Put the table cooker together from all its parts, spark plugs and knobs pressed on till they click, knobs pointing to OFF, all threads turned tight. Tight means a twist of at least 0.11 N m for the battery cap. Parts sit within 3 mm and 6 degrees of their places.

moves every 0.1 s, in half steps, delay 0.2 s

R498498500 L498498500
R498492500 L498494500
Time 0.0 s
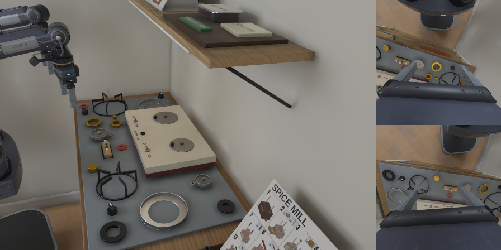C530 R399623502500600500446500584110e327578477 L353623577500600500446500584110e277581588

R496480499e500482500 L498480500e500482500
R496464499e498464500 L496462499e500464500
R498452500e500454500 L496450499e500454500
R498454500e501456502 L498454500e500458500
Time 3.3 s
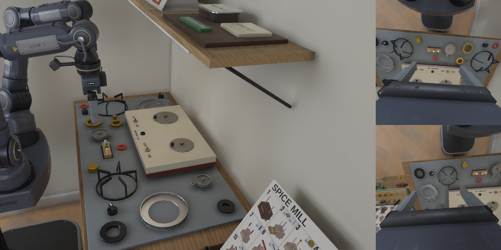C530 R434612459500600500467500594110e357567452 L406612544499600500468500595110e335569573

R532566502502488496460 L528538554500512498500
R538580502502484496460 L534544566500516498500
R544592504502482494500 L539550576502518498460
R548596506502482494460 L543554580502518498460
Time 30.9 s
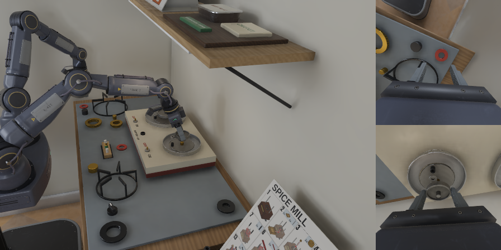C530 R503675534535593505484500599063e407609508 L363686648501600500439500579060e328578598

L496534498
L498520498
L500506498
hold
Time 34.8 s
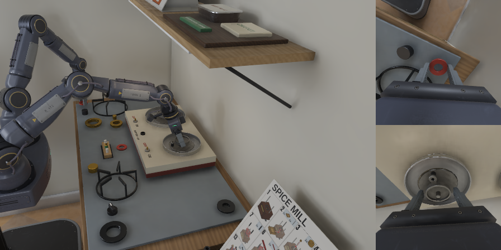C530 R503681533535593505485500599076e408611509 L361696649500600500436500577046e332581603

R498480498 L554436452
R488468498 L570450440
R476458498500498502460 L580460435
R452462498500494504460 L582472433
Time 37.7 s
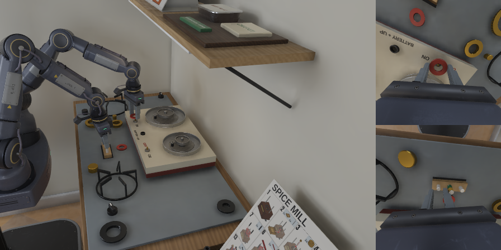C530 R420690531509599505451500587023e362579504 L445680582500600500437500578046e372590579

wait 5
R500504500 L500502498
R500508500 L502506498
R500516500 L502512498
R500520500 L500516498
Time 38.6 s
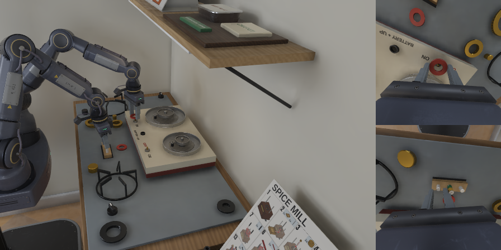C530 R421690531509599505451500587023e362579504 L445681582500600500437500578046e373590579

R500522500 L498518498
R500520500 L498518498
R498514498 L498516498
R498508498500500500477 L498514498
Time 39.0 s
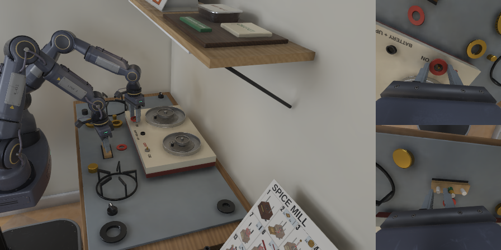C530 R421695532509599505451500587023e365580506 L445684582500600500437500578046e374591579

L498508498
L500508498
hold
hold
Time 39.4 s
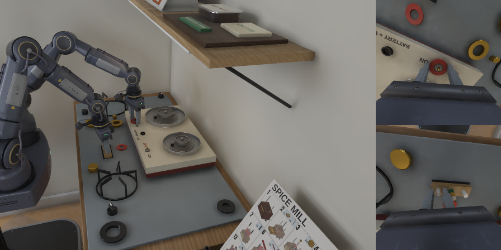C530 R421697531509599505451500587015e366581507 L445687582500600500437500578046e375592579

hold
hold
hold
L498498498
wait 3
R498490498 L500498498500500500514
R500478498
R504460498
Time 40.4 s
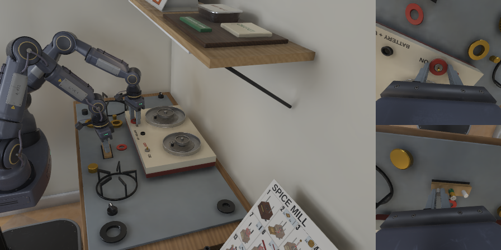C530 R421696531509599505451500587010e366581507 L445687582500600500437500578046e375592579

R512446500
R534440498
R560440496
R586446497 L498492498
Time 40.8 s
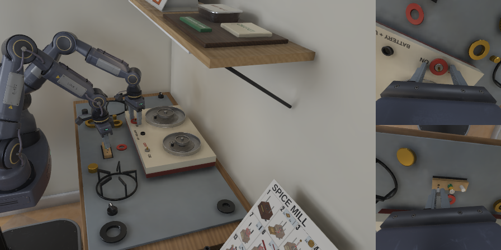C530 R422689531509599505451500587010e363579503 L445687582500600500437500578060e375592579

R598456497e554518508 L498482498
R608462495 L496464500500502500500
R608468497 L492452506502506498473
R610474497 L482452516504516494500
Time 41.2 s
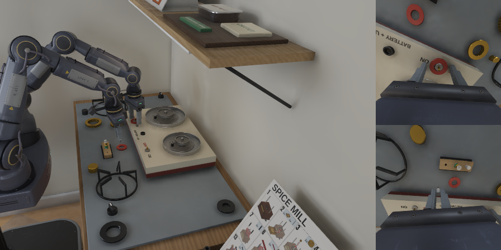C530 R439678531509600505451500587010e371580502 L445685582500600500437500578060e375592579

R612476497 L472462530508528488500
R610480497 L462480546510540482500
R608482497e584562507 L452492554512550476500
R600486497e580568503 L446504558510556472500
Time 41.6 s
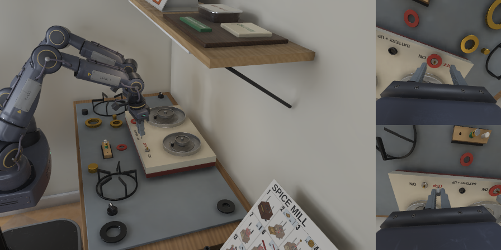C530 R462672530508600505451500587010e387587503 L442677585505600503446500584054e367586580

R588490497 L444512560508558470500
R570498498 L444518558504560470500
R552504498 L444522556502560470500
R530508498 L448524550498554472500
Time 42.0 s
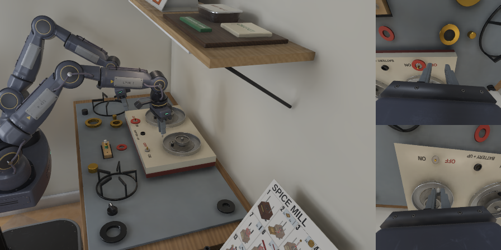C530 R484669529508600505451500587010e404601503 L432677598526597504483501599033e350579589

R516508498 L452524546496550474500
R506506500 L454526542496548476500
L454532540494546478500
L462536534494538482500
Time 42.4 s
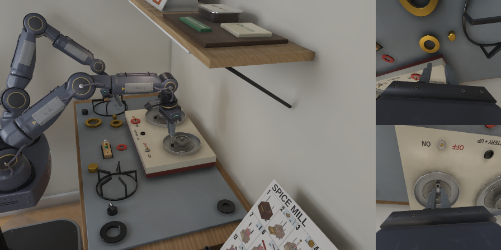C530 R491671529509599505451500587010e412609502 L421682608544589489523501597033e334582603

L470536526494528486500
L482530514496516492500
L490522504498508496500
L496512500
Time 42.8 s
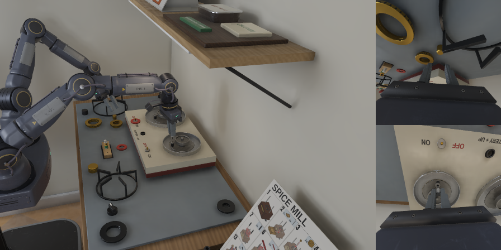C530 R492672530509599505451500587010e412609502 L413690616550582472548500588033e325591616

L498504498
hold
hold
hold
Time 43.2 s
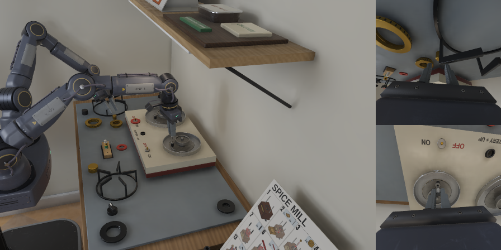C530 R492672530509599505451500587010e412609502 L412693616551581469551500586033e325594619

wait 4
R498500496 L500500498
R500504496 L502504500
R500506496 L502508500
R500506496 L500510498
R498504496 L500510498
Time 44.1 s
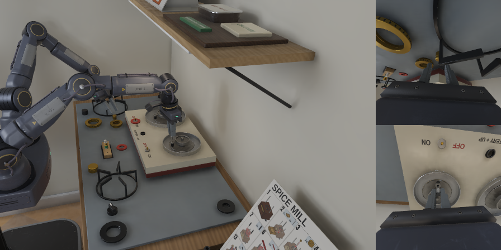C530 R492672529509599505451500587010e412609502 L412694617551581470551500586033e325595619

R498504498 L500510498502500500500
R498504498 L500510498
R498504498 L498510498
R498504496 L498510498
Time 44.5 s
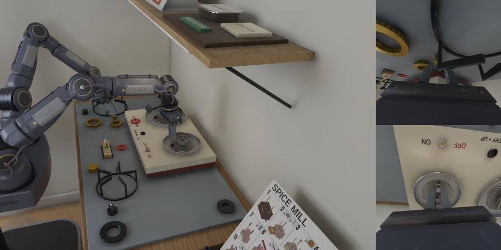C530 R492673529509599505451500587010e412609502 L413696617550581470551500586033e326596621

R498504498 L498510498
R498504498 L500510498
R498506498 L500508498
R500508496 L500506498500500500481
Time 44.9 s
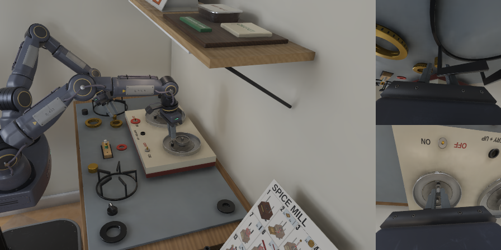C530 R492674529509599505451500587010e412610502 L413699617550581470551500586033e327598622

R500508496 L498502498
R498508496
R498512496
R498514496
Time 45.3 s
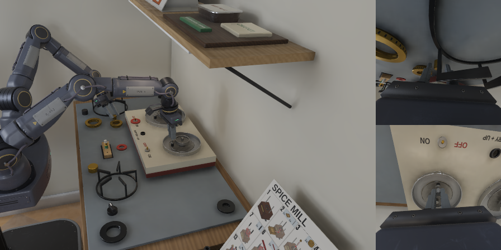C530 R492676529509599505451500587010e412610502 L413700617550581470551500586032e327599623

R498518496
R498522496 L500498498500500500493
R498524496 L500498498500500500504
R496524494
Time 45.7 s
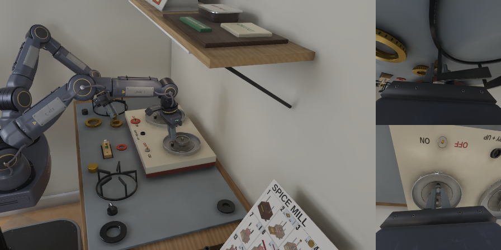C530 R492676529510599505451500587010e412610502 L413700617550581470551500586020e327599623

R496528494
R496532494
R496534494
R496536494
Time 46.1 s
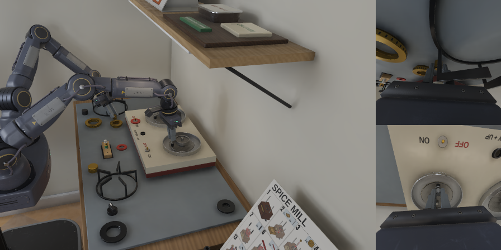C530 R492677529511599506451500587010e412610502 L413700617550581470551500586020e327599623

R496538494
R496538494
hold
hold
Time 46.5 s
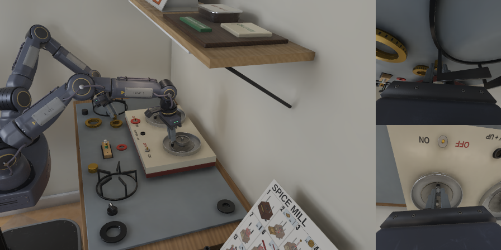C530 R492678529511599506451500587010e412610502 L413700617550581470551500586020e327599623

hold
hold
hold
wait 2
R496524494 L500490498
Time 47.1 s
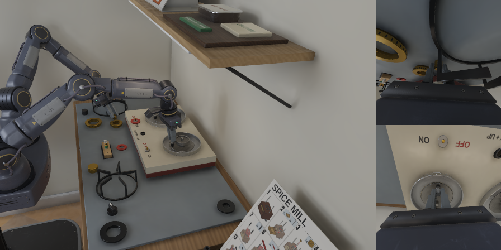C530 R492679529511599506451500587010e412610502 L413700617550581470551500586020e327599623

R494520496 L500478498
R494512496 L500458498
R494504496498500502513 L500440496
R494500496 L508426488
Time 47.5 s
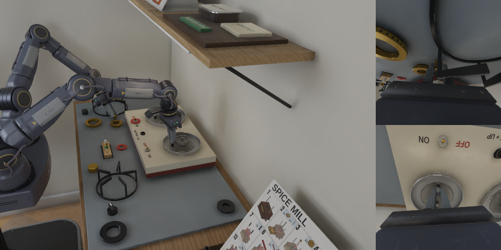C530 R492679529510599506451500587010e412610502 L413699617550581470551500586020e327598622

R494496496 L518420478
L538424460500498500500
L554436446
L570448432500496500500
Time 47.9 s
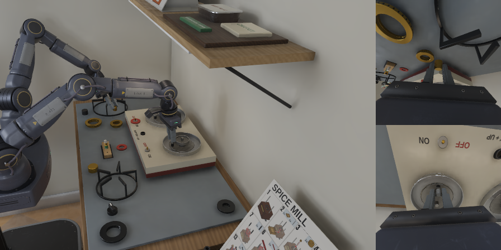C530 R492679529510599505451501587023e412610503 L415684615550581470551500586020e325590615

R498498498 L577458427500494498500
R498490498 L579468425
R496480498 L581474423500496498500
R488468494502496498500 L581482423500494500500
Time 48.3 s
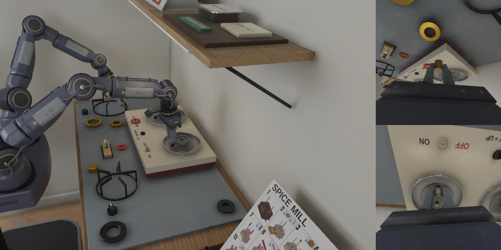C530 R492678529510599505451501587023e412609503 L429673602551581472549500587020e331586609

R476462492504488496530 L583484421
R456468486506474494500e452434490 L581486423500496500500
R434484478508460490500e436418480 L581490425500494498500
R412496471510450488500 L581492423500494498500
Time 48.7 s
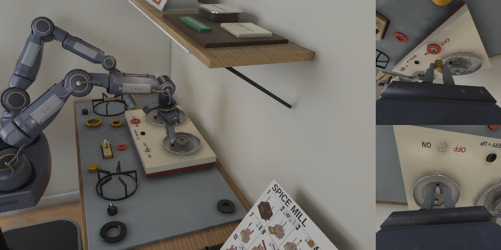C530 R489672529511599506448500585023e408604501 L446669586552581473546500589020e346586603

R398508467514442488500 L581494421
R390516467516438488500 L583494421500496500500
R388522467518436490500 L583496421500494500500
R388524467518438492500 L581496423500494498500
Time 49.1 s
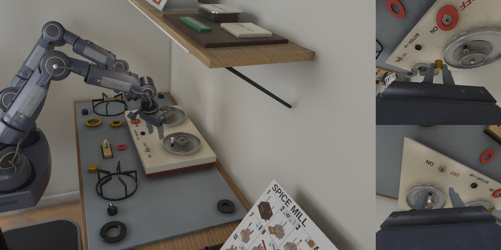C530 R473671524515597519422500563053e394585492 L464667570553581474543500590020e361588594

R388524467518440494500 L581498425500494498500
R386526467518438498500e489484412 L583500425
R388528467518440500500e496494428 L578500429500496498500
R386532467520440502500e504502436 L572502432500496498500
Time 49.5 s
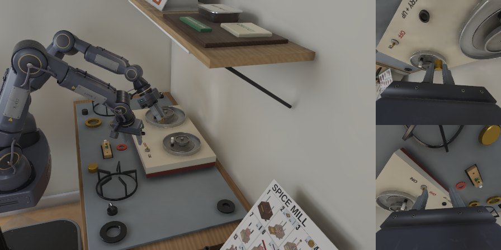C530 R449676517509592537402501522053e387575469 L482667553554581477540500592020e377595581

R388534467520440504500e510506450 L562504440500496498500
R400536471518446504500 L548508452500496498500
R416536477514454504500 L536510466
R434536482510464504500 L524510478500498500500
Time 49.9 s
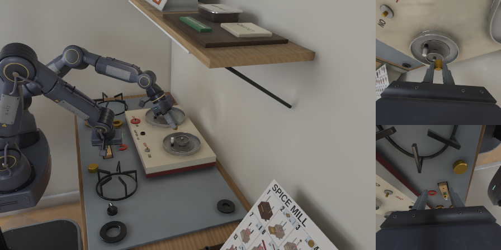C530 R426683510489586550402500479053e386574455 L497668538554581478537500593020e389606567

R456532488506476504500 L510510490
R472526492504486504500 L502506498
R486518496
hold
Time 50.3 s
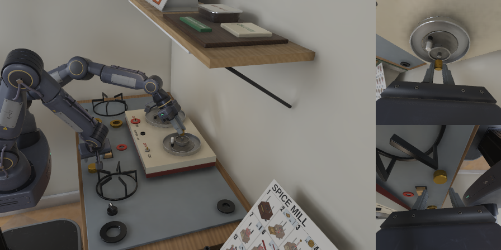C530 R412690506473581552411501454053e391577453 L503670532555581479536500593020e394614560

R498502502
hold
hold
hold
hold
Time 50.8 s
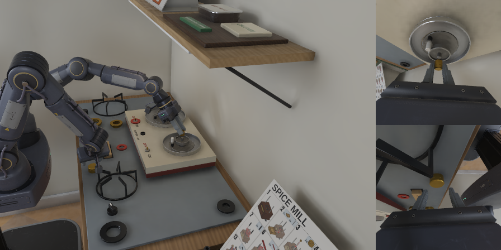C530 R411693506471581552412500452053e394578453 L503671533555581479536500593020e394614560

hold
R498498502 L496498502
R498498504 L496498504
L496498504
R498500502
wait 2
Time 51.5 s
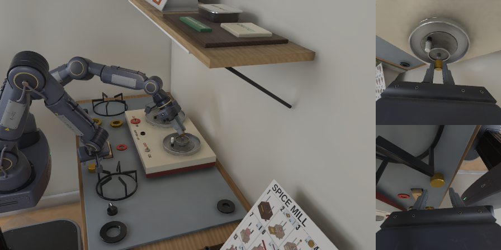C530 R411693506471581552412500452053e394578453 L503671533555581479536500593020e394614561

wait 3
R498504500 L498502500
R498508502 L500506498500500498500
R498516502 L500510498
R498522502 L498512500
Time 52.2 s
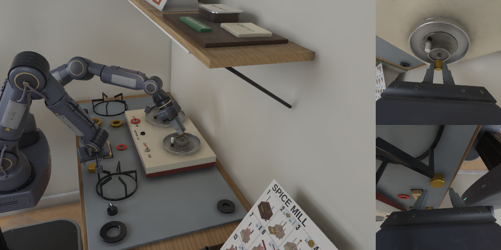C530 R411693506471581552412500452053e394579453 L503671533555581479536500593020e394614561

R498524500 L498516502
R498522500 L498518500
R498516500 L498516500
R498510500498500498481 L496512500
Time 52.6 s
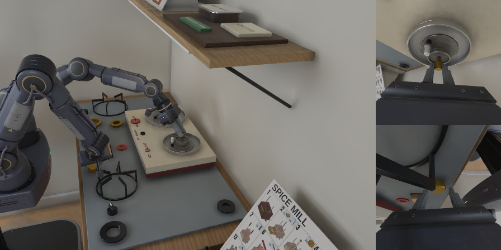C530 R411698506471581552412500452053e398581454 L504674533555581479536500593020e395615561

L496508502
R498500502 L496504502
hold
L498500500
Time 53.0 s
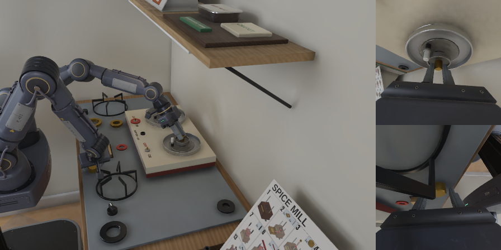C530 R411700506472581551412500452053e400582455 L503677533555581479536500593020e395616561

hold
hold
R498498500502500500492
hold
